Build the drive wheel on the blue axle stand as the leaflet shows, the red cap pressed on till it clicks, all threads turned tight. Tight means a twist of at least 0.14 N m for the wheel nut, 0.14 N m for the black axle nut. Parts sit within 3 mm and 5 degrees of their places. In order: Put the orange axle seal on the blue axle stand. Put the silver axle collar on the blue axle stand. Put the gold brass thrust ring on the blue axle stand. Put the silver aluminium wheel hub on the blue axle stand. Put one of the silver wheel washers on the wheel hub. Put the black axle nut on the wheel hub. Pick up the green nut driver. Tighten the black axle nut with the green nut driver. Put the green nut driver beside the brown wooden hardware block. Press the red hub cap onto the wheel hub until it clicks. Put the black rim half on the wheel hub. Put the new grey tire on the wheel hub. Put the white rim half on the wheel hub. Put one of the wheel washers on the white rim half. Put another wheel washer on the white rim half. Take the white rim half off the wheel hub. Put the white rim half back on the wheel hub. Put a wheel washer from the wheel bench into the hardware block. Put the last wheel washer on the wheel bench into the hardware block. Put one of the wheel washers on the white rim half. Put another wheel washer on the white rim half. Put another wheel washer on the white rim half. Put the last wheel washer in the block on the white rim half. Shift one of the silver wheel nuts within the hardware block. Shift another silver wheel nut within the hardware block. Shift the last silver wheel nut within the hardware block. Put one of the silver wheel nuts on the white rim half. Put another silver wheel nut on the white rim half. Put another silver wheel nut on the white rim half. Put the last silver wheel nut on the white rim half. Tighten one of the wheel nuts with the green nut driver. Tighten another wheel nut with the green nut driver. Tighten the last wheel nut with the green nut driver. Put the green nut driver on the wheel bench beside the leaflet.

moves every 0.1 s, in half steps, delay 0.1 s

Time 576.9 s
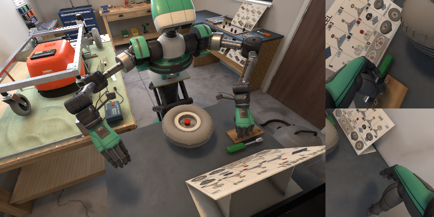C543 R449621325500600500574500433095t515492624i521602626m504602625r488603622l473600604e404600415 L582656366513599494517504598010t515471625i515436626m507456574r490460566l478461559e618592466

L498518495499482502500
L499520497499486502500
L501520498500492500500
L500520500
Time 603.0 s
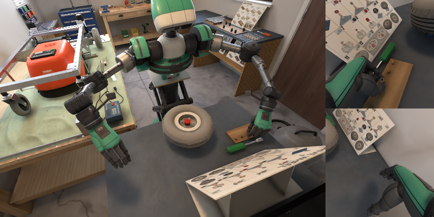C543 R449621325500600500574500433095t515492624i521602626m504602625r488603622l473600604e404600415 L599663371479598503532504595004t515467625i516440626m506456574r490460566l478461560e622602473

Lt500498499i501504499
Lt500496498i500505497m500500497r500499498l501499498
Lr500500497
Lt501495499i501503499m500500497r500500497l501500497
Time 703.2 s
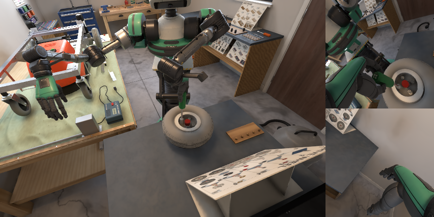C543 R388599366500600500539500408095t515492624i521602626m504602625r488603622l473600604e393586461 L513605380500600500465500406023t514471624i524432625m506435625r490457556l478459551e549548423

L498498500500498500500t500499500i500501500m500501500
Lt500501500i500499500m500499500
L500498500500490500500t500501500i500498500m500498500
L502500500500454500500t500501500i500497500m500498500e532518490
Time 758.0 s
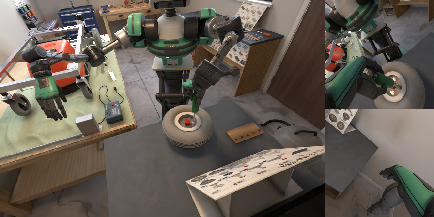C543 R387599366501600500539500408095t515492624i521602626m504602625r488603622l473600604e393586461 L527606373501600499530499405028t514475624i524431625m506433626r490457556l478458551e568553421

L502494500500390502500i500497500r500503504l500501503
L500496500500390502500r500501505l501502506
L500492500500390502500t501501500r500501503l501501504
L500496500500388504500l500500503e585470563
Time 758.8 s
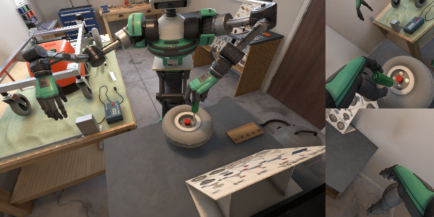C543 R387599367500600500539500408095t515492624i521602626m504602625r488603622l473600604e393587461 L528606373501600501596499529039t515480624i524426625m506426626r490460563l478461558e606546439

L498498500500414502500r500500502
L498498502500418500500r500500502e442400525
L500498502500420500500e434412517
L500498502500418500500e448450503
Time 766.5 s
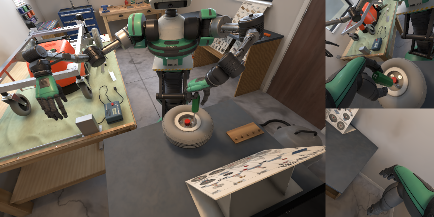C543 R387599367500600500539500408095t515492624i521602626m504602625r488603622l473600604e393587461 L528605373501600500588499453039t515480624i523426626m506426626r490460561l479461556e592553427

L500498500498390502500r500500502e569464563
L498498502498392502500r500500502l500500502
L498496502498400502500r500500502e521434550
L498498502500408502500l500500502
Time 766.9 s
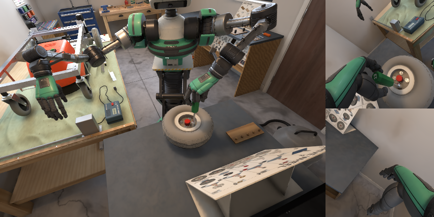C543 R387599367500600500539500408095t515492624i521602626m504602625r488603622l473600604e393586461 L528606373501600501596499529039t515480624i523426626m506426626r490460565l478461558e606546439

L498498502500414502500e468408532
L496500502500418500500l501500501
L498498500500418500500e428406519
L500498500500416500500e440442505
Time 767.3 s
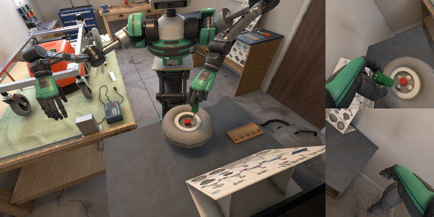C543 R387599367500600500539500408095t515492624i521602626m504602625r488603622l473600604e393587461 L527606374500600501561499579039t515480624i523426626m506426626r490460566l478461560e601528446

L500500502500412500500e462482486
L500502500500406500500e472514466
L500500498500398502500e471536448
L498500498500392502500e465550436
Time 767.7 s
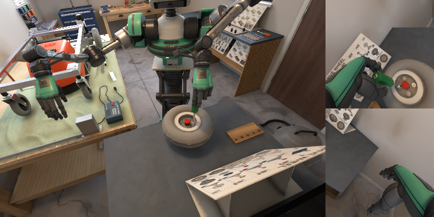C543 R387599367500600500539500408095t515492624i521602626m504602625r488603622l473600604e393586461 L528605374500600501503499600039t515480624i523426626m506426626r490460566l479461560e592522444

L498500500502390500500e443540439
L498502502502390500500
L498502504502390500500
L498502504502390500500e414520463
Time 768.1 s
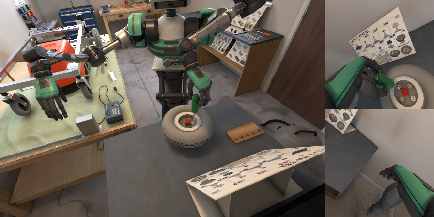C543 R387599366500600500539500408095t515492624i521602626m504602625r488603622l473600604e393586461 L528605373499600499433500574039t515480624i523426626m506426626r490460566l479461560e581530433

L498502504504390500500
L498502502504410500500
L498502502502450500500
hold
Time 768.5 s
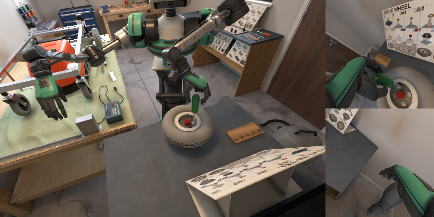C543 R387599367500600500539500408095t515492624i521602626m504602625r488603622l473600604e393586461 L527605373500600500400500509039t515480624i523426626m506426626r490460566l479461560e565535427

L502498502
hold
hold
Lt500498500i500503500m500503500
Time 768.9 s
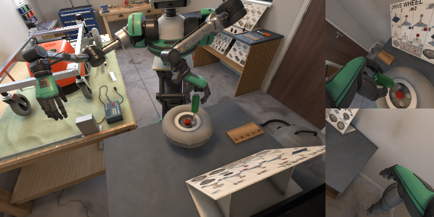C543 R387599367500600500539500408095t515492624i521602626m504602625r488603622l473600604e393586461 L528605374500600500400500502039t515480624i523426626m506426626r490460566l479461560e564536427

Lt500495500i500506500m500506500
Lt500495500
Lt500495500i500506500m500506500
Lt500496500i500506500m500506500
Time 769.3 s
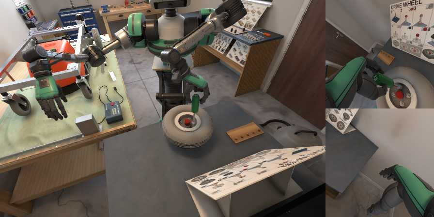C543 R387599366500600500539500408095t515492624i521602626m504602625r488603622l473600604e393586461 L528605373500600500400500502030t515476624i523431626m506431626r490460566l479461560e564536427

Lt500501500i500501500m500506500
Lm500503499
Lt500493499i500504499r500500499l500500499
Lt501486497i500507498m500503498r500500497l500500497
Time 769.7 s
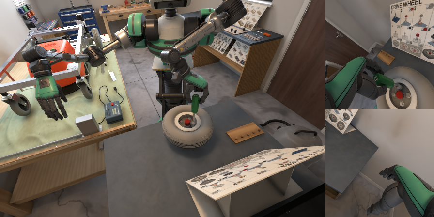C543 R387599367500600500539500408095t515492624i521602626m504602625r488603622l473600604e393586461 L528605373500600500400500502027t515477625i523433626m506436626r490460566l479461560e564536427

Lt501488498i500506499
Lt501489497i499506498m500504498r500500497l501500497
L500500500500506500500i499507498r500500497l501499497
L500500500500516500500r500500497
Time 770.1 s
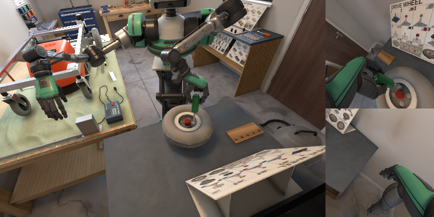C543 R387599367500600500539500408095t515492624i521602626m504602625r488603622l473600604e393586461 L528605373500600500400500502024t515474624i524434626m506436625r490460563l479461557e564536427

L500498500500548502500t501489498r500500497l500500498e528478516
L502498500500582500500r500500497l500500498
L502498502498602500500t501488497l500500498
L500498502498608500500t501487497i498508498m500504499r500499498l500499498e582480535
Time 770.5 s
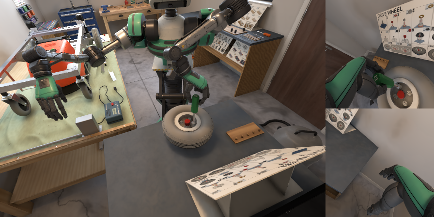C543 R387599366501600500539500408095t515492624i521602626m504602625r488603622l473600604e393587461 L528605373500600500406500534024t515474624i524435625m506436625r490460559l479460554e570532429

L502498500500608500500t501485497m500505499
L502496500500608500500t501485496m500505498r499499498l500499499e590502539
L500496500498606500500i499509497r499499499l500499499
L500496500498606500500
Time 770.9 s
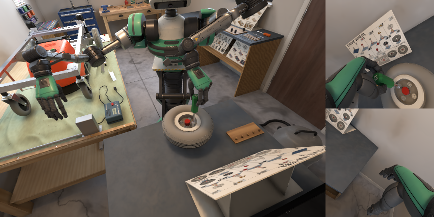C543 R387599367501600500539500408095t515492624i521602626m504602625r488603622l473600604e393587461 L528606373500600501457499590024t515474624i524434626m506436625r490459557l479459552e588531435

L502496500500606500500r500498499e582538537
L504496500500604500500
L502496498498598502500
L502496498498592502500
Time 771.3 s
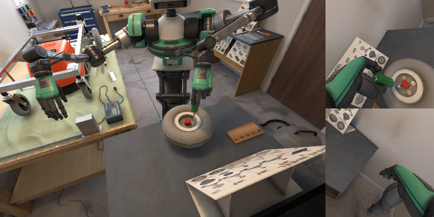C543 R387599367500600500539500408095t515492624i521602626m504602625r488603622l473600604e393587461 L528606374501600501531499595023t515474624i524434625m507436625r490457556l478458551e605538442

L502496498500590502500e530578492
L500498498500590502500e518598478
L504500498502594500500e498590466
L504502498502600500500
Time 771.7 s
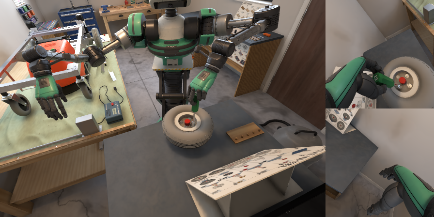C543 R387599367500600500539500408095t515492624i521602626m504602625r488603622l473600604e393586461 L527605374501600500583499556023t515474624i524434625m507436625r490457556l478458551e611553440

L500500500500606500500
L498500500500608502500e435520447
L498500502500608500500t503485496i498509498
L498500502498608500500
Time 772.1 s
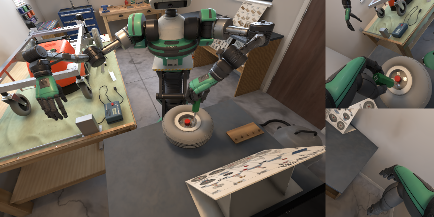C543 R387599366500600500539500408095t515492624i521602626m504602625r488603622l473600604e393586461 L528605373500600500599500486023t515474624i524435625m507436625r490457556l478458551e602562431

L498502502498610498500e395494449
L498502500500610498500
L498500500500604498500
L498500502500588498500e406482479
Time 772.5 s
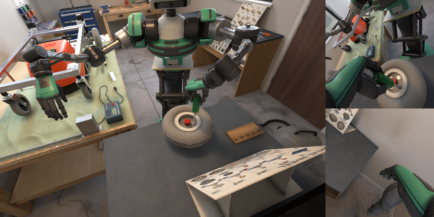C543 R387599367500600500539500408095t515492624i521602626m504602625r488603622l473600604e393586461 L528605373499600500561500421023t516474624i524434626m507436625r490457556l478458551e581562422

L498500502498572496500e420450491
Re500500500 L500500502496564496500e426434503
L504500500498546496500t500488497m500504499e442448507
L504498498498522498500t500490498i499508498m500502500
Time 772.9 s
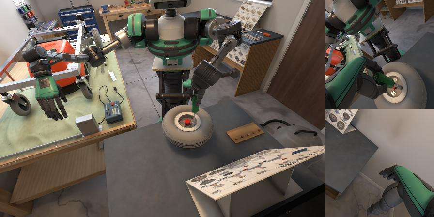C543 R387599367500600500539500408095t515492624i521602626m504602625r488603622l473600604e393587461 L527605374500600500510500400023t517473624i523434626m507436625r490457556l478458551e564555420

L502500498500506500500
Lm500503499
hold
Lt501490498
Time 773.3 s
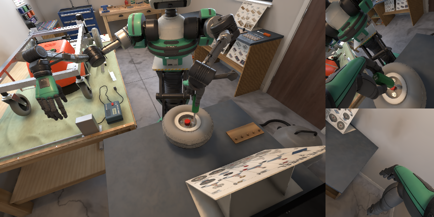C543 R387599366500600500539500408095t515492624i521602626m504602625r488603622l473600604e393586461 L527605373500600500500500400024t516474624i524434626m507436625r490457556l478458551e560552421

Lt500495499i500504499m500501500
Lt500500499i500499500m500499500
L502500500500498500500t500501500
L502500500500496500500t500501500i500498500m500498500
L502500500500470500500t500502500i500498500m500497500e530510500
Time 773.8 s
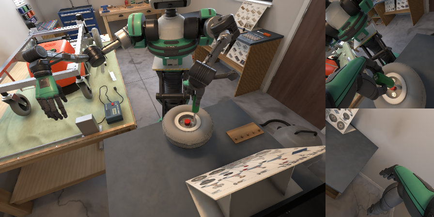C543 R387599367500600500539500408095t515492624i521602626m504602625r488603622l473600604e393586461 L528605373500600500501500400027t516476624i524433626m507435625r490457556l478458551e560552421

L500500500500430500500t500503500i500497500m500496500
L502498500500400500500t500505500i500494500m500493500r500500503l500501501
L504496500500390500500t500503500m500494500r500501504l500502505e618502527
L504496502500390502500i500497500r500504505l500501504e626512536
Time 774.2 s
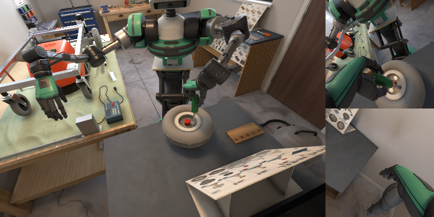C543 R387599366501600500539500408095t515492624i521602626m504602625r488603622l473600604e393587461 L528606373501600500550499413036t515479624i524428626m507429625r490457558l478459552e571553421

L502494500500390502500r500502505l500501503
L500496500500390502500r500500504l501502503e603488555
L498496500500390502500r500499503l501501503
L498498502498390502500r500500502e575466563
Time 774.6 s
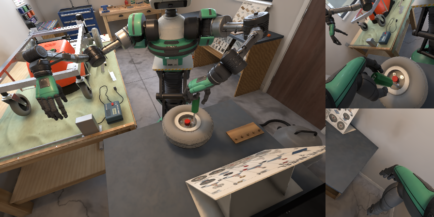C543 R387599367501600500539500408095t515492624i521602626m504602625r488603622l473600604e393586461 L528606373502600500596498473039t515480624i524426626m507426625r490459564l478461557e595553429

L500496502498390502500r500500502l500500502
L500496502498396504500r500501501e533440556
L498498502498406504500l500500501
L498498500500414502500
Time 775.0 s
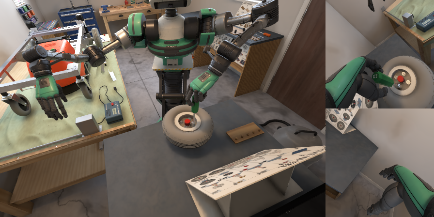C543 R387599367500600500539500408095t515492624i521602626m504602625r488603622l473600604e393586461 L528605373500600501588499547039t515480624i524426626m507426625r490460566l478462559e607544440

L496498500500420500500e454406525
L498500502500422500500
L500500502500420500500e440432511
L500500502500414500500e460476492
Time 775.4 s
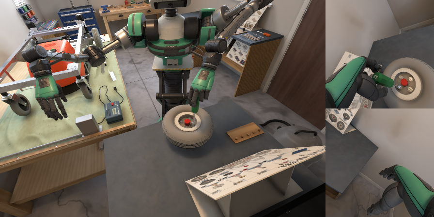C543 R387599366500600500539500408095t515492624i521602626m504602625r488603622l473600604e393586461 L528605374500600500549500587039t515480624i524426626m507426625r490460566l478461559e600526446

L500500498500410500500e474508472
L500500498500402502500e473528454
L500500498500394502500e465542440
L498500500500390500500
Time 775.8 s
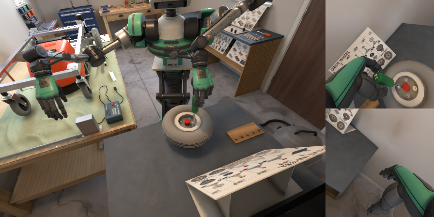C543 R387599367500600500539500408095t515492624i521602626m504602625r488603622l473600604e393586461 L528605373499600500484500599039t515480624i524426626m507426625r490460566l478461559e593525442

L498500502502390500500
L496500502502390500500
L498502502502390500500
L498502504504388502500
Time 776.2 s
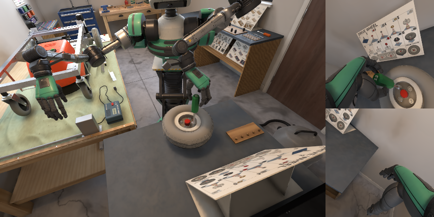C543 R387599367500600500539500408095t515492624i521602626m504602625r488603622l473600604e393586461 L528605373500600499419500559039t515480624i524426626m507426625r490460566l478461559e578529433

L500502504504392502500e428534469
L500502502502426500500
L498500502500468500500
L500500502
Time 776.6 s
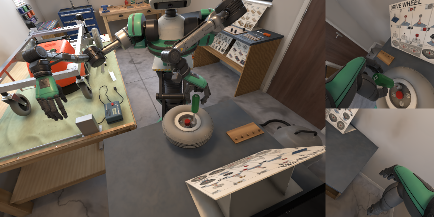C543 R387599366500600500539500408095t515492624i521602626m504602625r488603622l473600604e393587461 L528605373500600499400500501039t515480624i524426626m507426625r490460566l478461559e564535427

hold
hold
hold
hold
hold
